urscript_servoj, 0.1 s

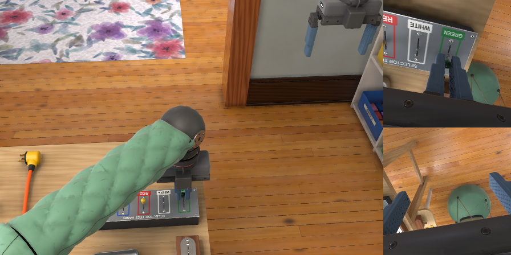R joints 100 10 -67 69 90 -116 62, 858 81 324, 0 0 -100, 0 -100 0, 110. L joints 121 68 -120 115 100 -85 43, 675 424 74, 0 0 -100, 0 -100 0, 8. Torso joints 470. Camera 145 448 830, 70 -5 -72, -7 -100 1
servoj([1.7370, 0.1713, -1.1772, 1.2126, 1.5751, -2.0170, 1.0741]) # right
rq_move(0) # right
servoj([2.1203, 1.1922, -2.0885, 2.0001, 1.7420, -1.4874, 0.7482]) # left
rq_move(236) # left
set_torso([0.470])

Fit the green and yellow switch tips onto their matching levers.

servoj([2.1142, 1.1922, -2.0884, 2.0024, 1.7379, -1.4807, 0.7510]) # left
rq_move(255) # left
